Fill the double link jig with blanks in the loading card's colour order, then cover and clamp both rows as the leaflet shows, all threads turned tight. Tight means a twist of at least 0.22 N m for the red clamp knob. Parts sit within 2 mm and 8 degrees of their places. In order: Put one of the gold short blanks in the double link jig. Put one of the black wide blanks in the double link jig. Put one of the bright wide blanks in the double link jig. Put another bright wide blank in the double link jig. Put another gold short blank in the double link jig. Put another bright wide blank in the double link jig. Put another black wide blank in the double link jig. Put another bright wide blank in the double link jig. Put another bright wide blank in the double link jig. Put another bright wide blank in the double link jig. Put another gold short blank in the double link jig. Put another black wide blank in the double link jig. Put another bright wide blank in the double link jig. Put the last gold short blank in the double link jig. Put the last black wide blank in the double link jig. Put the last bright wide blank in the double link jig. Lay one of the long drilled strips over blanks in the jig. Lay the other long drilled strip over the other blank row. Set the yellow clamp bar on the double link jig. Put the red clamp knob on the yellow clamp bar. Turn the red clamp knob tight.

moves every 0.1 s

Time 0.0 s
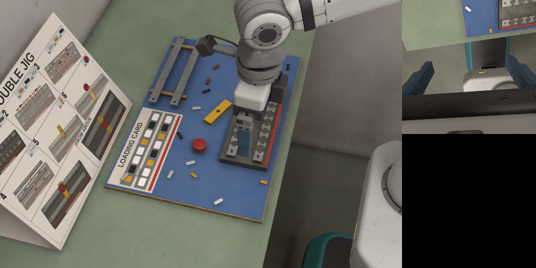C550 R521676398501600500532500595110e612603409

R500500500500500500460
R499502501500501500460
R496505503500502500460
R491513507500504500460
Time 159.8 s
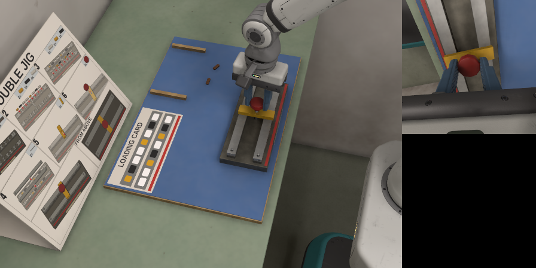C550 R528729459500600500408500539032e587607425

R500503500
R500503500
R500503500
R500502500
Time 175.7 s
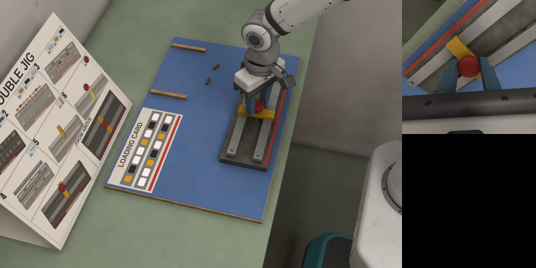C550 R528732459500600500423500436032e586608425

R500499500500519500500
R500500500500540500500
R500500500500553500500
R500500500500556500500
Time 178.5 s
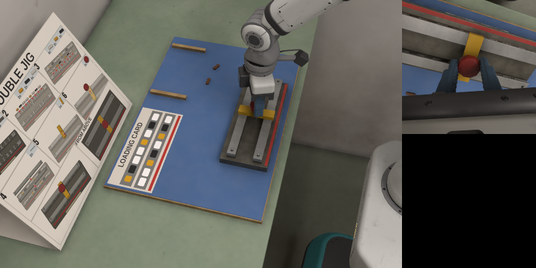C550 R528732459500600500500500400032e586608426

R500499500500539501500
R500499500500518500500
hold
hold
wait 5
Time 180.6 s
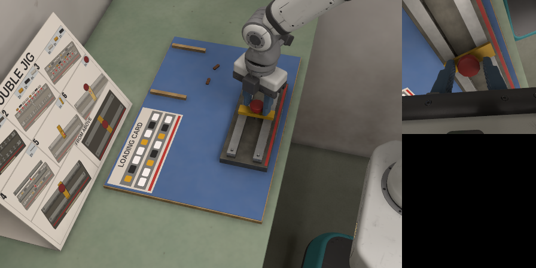C550 R529732459500600500585500448042e586608425

R500500500501443500500
R500500500501443500500
R500500500500444500500
R500499500500444499500
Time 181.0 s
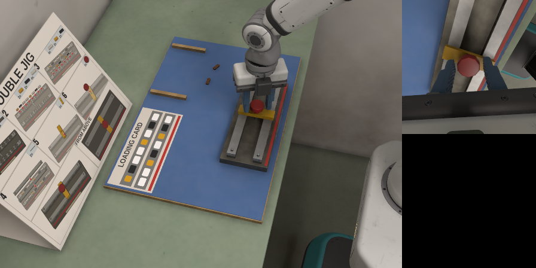C550 R528732459500600500597500525042e586608425

R500499500500443499500
R500500500500443500500
R500500500500443500500
R500500500501443500500
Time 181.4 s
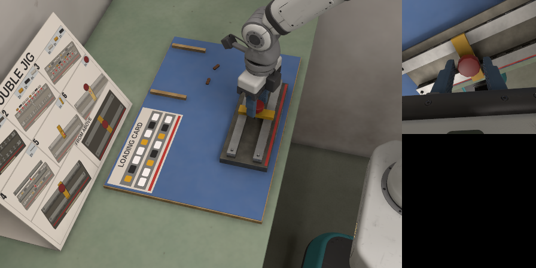C550 R528732459500600500548500588042e586608426

R500500500501443500500
R500500500500444500500
R500500500500444500500
R500500500500443500500
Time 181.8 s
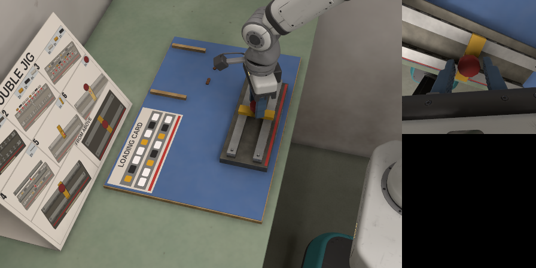C550 R528732459500600500471500596042e586608425

R501500500501443500500
R500500500501443500500
R500499500501443500500
R500499500500444499500
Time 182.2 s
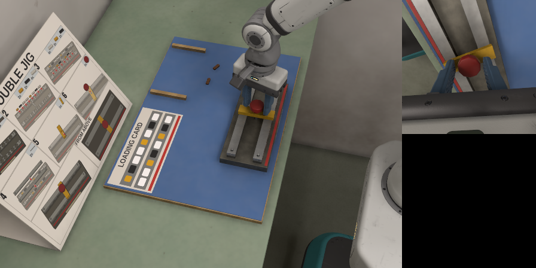C550 R528732459500600500410500544042e586608425

R500500500500444499500
R500500500500443500500
R500500500501443500500
R500500500501443500500
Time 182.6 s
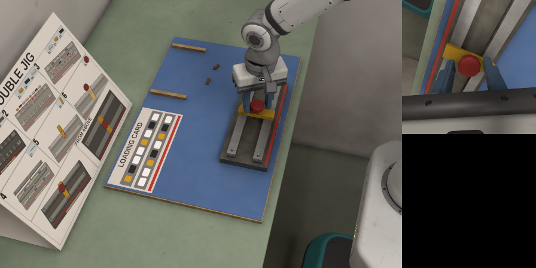C550 R528732459500600500406500466042e586608425

R500500500500452500500
R500500500500472500500
hold
hold
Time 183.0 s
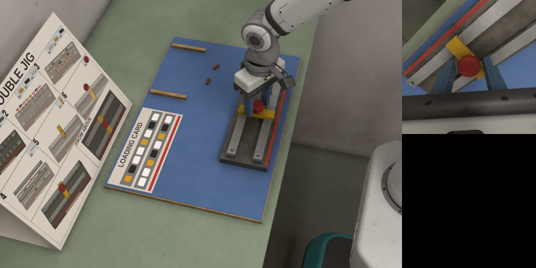C550 R528732459500600500423500436042e586608425

R500499500500501500460
R500499500500500500460
R500500500500500500460
R500500500500500500462
hold
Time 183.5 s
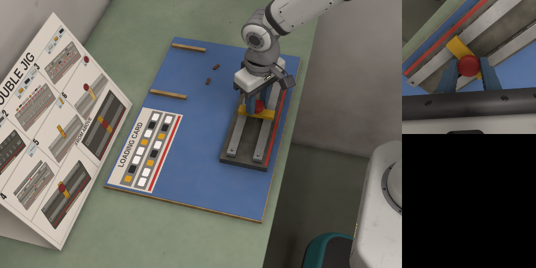C550 R528731459500600500423500436032e586608425

hold
R500500500500509500500
R500500500499529500500
R500500500499547500500
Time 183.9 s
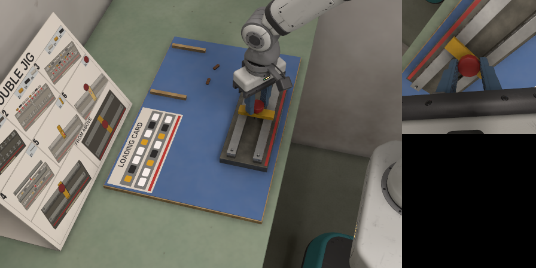C550 R528731459500600500413500450032e586608425

R500500500500555501500
R500500500500557501500
R500500500500557501500
R500500500500557501500
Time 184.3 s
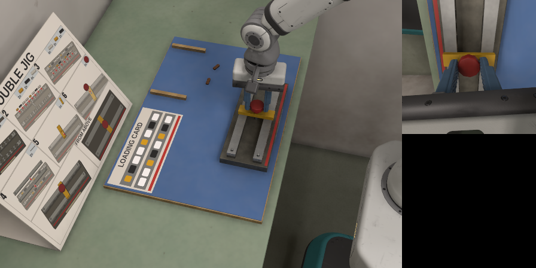C550 R528732459501600500404501527032e586608425

R500500500500557501500
R501500500500557501500
R501500500500557501500
R501500500500556501500
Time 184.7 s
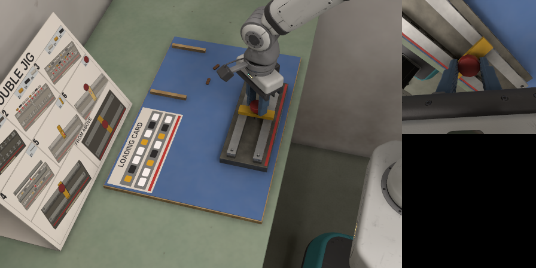C550 R528732459500600500453501588032e586608426

R501500500500556501500
R501500500500557500500
R501500500500557500500
R501500500500557500500
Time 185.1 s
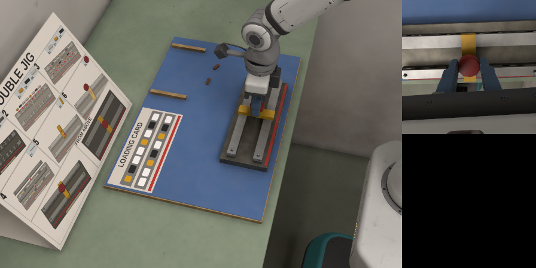C550 R528732459500600500531500595032e586608425

R501500500500557500500
R501500500500557500500
R501500500499556500500
R501500499499556500500
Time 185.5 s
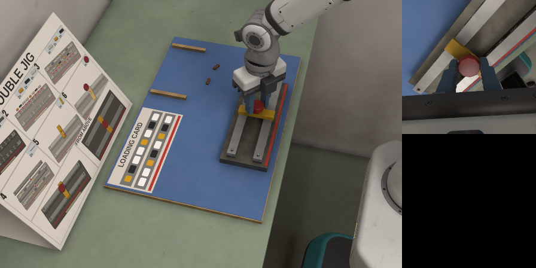C550 R528732459500600500590500543032e586608425

R500500499500557501500
R500500499500557501500
R500500499499557501500
R500500499499557501500
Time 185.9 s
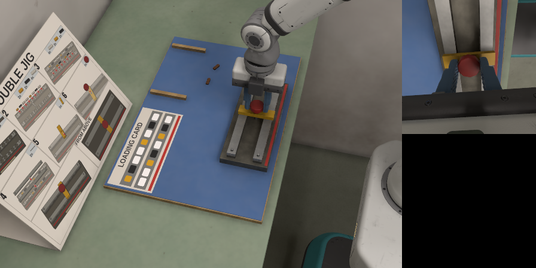C550 R528732459501600500594500465032e586608425

R500500499500557501500
R500500500500556501500
R500500500500556501500
R500500500500557501500
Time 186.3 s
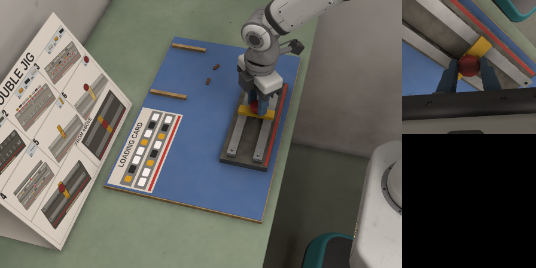C550 R528732459500600500540500408032e586608426

R500500500500557500500
R500500500500549500500
R500500500500528500500
hold
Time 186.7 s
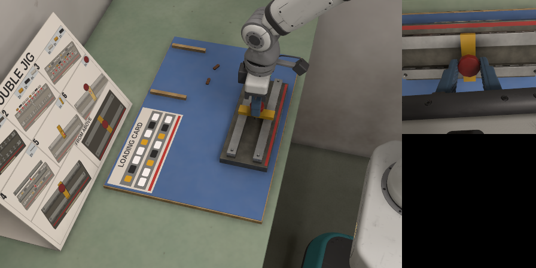C550 R528732459500600500477500403032e586608426

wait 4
R500501500
hold
hold
R500501500500500500510
hold
hold
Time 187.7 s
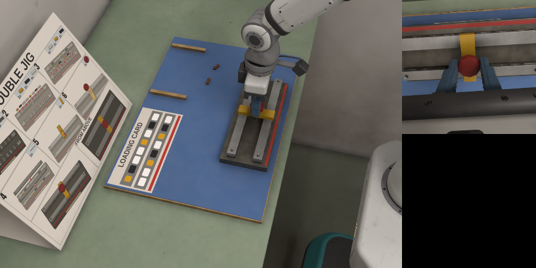C550 R528732459500600500476500403032e586608426

hold
hold
hold
R500500500500492500500
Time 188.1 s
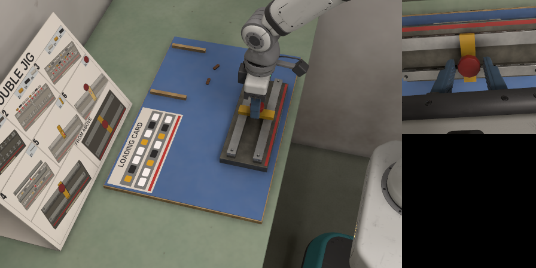C550 R528732459500600500477500403042e586608426

R500500500500472500500
R500500500500455500500
R500500500500447500500
R500500500500446500500
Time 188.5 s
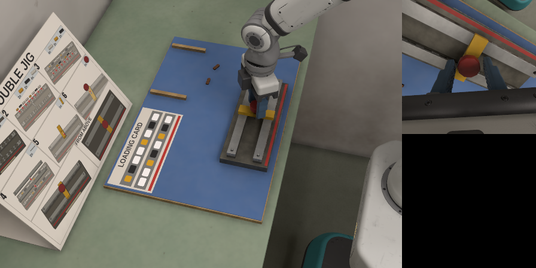C550 R528732459500600500538500408042e586608426

R500500500500446500500
R500500500500446500500
R500500500501446500500
R500499500501445500500
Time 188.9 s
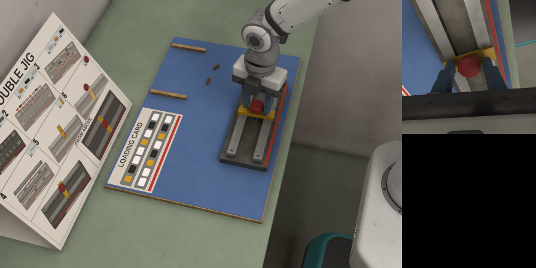C550 R528732459500600500592500460042e586608426

R501499500500445500500
R500500500500446500500
R500500500500446500500
R500500500500446499500
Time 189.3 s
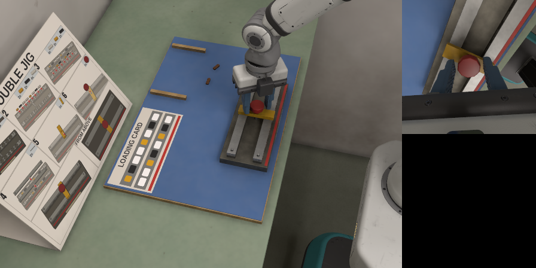C550 R528732459500600500593500536042e586608426

R500499500500446499500
R500500500501446500500
R500500500501446500500
R501500500500445500500
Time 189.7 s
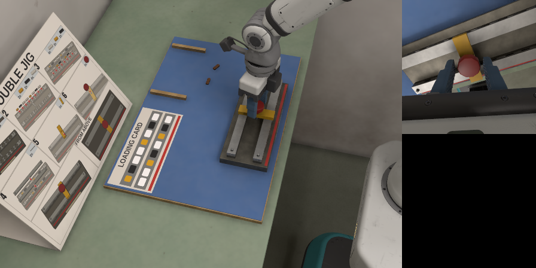C550 R529732459500600500542500591042e586608426

R500500500500445500500
R500500500500446500500
R500500500501446500500
R500500500501446499500
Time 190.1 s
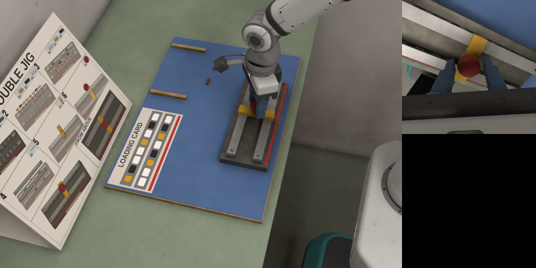C550 R528732459500600500466500594042e586608426

R500500500500446499500
R500499500500446500500
R500500500500446500500
R501500500501446500500
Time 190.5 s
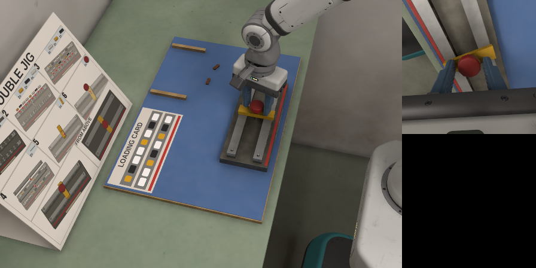C550 R529732459500600500410500544042e586608426

R500500500500445500500
R500499500500453500500
R500499500500474500500
R500500500500491500500
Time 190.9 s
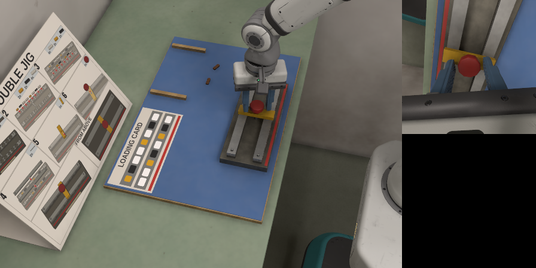C550 R529732459500600500400500494042e586608426

R500500500500499500500
R500500500500500500460
R500500500500501500460
R500500500500501500460
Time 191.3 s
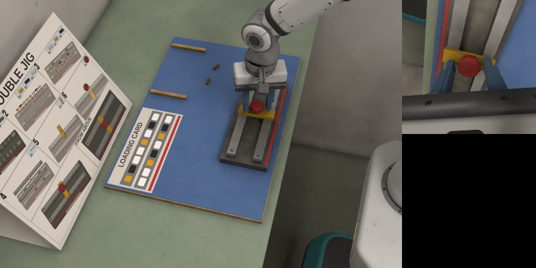C550 R529732459500600500400500493042e586608426

hold
R500500500500500500466
hold
R500500500500508500500
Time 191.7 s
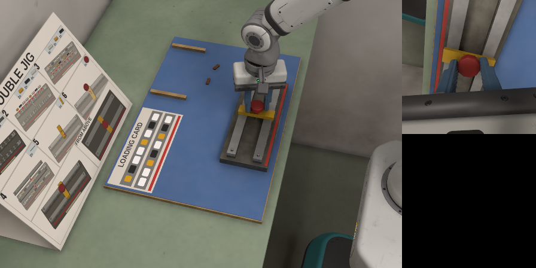C550 R528732459500600500400500494032e586608426

R500500500500528500500
R500500500500546500500
R500500500500554500500
R500500500500555500500
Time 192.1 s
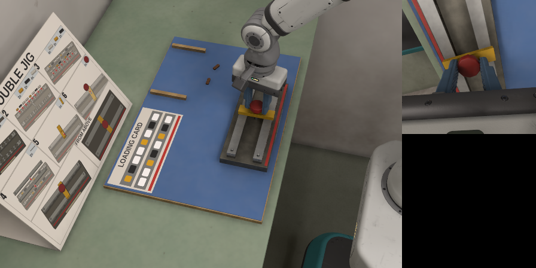C550 R528732459500600500416500555032e586608426

R500500500500555500500
R500500500500555501500
R500500500500555501500
R500500500500555501500
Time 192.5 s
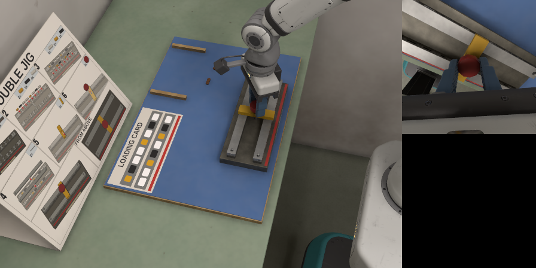C550 R528732459500600500479500598032e586608426

R500500500500555500500
R500500500500555500500
R500500500500555500500
R500500500500555501500
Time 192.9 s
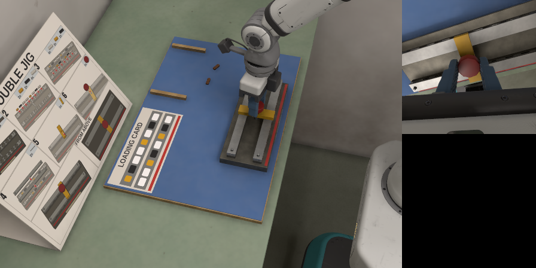C550 R528732459500600500554500584032e586608426

R500500500500556501500
R500500500499556501500
R500500500499555500500
R500500500499555501500
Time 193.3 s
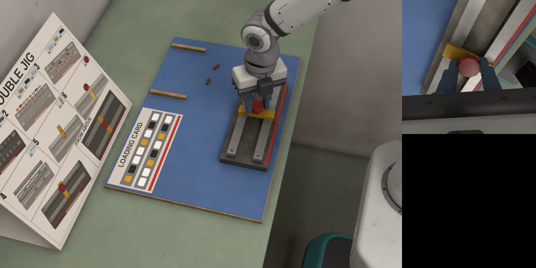C550 R528732459501600500598499521032e586608426

R500500500500555501500
R500500500500551501500
R500500500500539501500
R500500500500529501500
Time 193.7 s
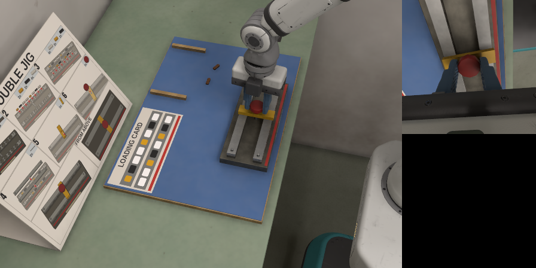C550 R528732459501600500591499459032e586608426

R500500500500524501500
R500500500500524501500
R500500500500524501500
R500500500500520501500
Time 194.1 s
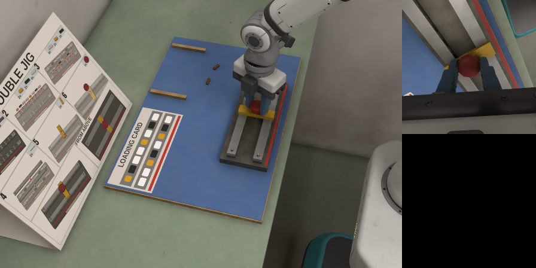C550 R528732459501600500575499434032e586608426

R500500500500512501500
hold
hold
hold
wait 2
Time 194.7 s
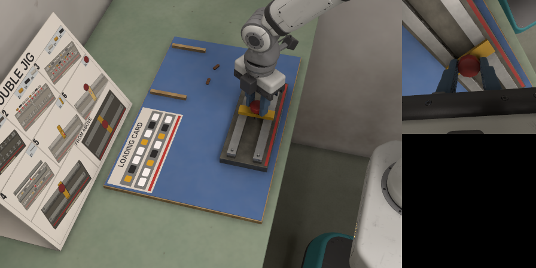C550 R528732459500600500568499427032e586608426

R500500500501507500500
R500500500501512500500
R500500500500511501500
R500500500500505501500
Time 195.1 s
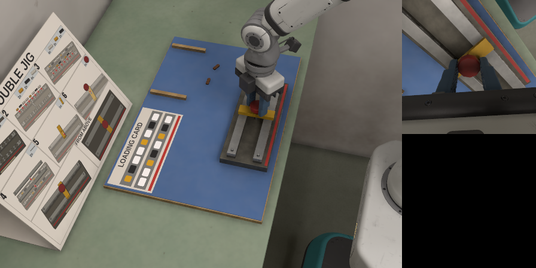C550 R528732459500600500560500420032e586608426

hold
hold
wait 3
R501500500501507500500
R501500500500513500500
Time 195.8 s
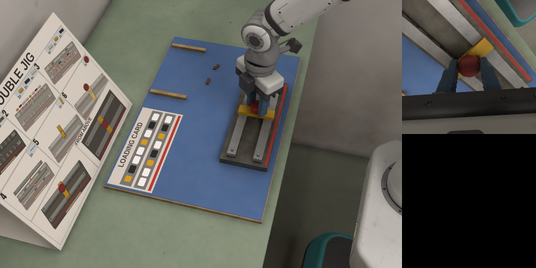C550 R528732459500600500555500417032e586608426

R501500500500516500500
R500500500500516500500
R500500500500511500500
hold
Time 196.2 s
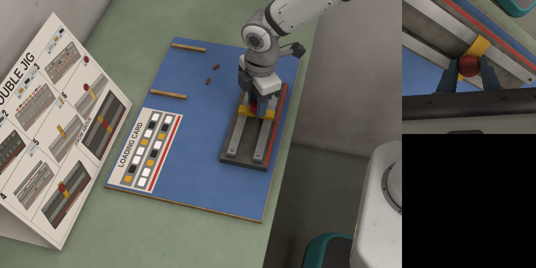C550 R528732459500600500541500409032e586608426

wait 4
R501500500500501500524
hold
hold
hold
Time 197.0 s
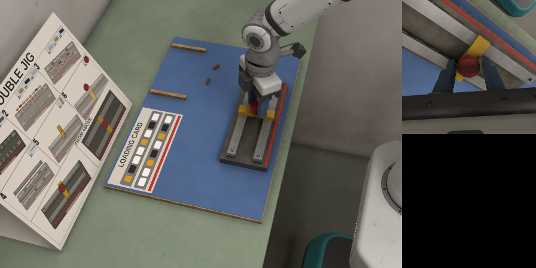C550 R529732459500600500540500409043e586608426

hold
hold
R500497500
R500492500
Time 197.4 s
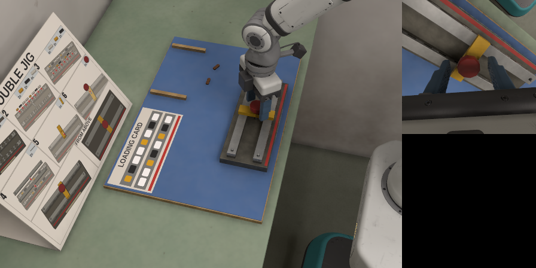C550 R529732459500600500540500408056e586608426

R500483500
R500472500
R500461500
R500452500
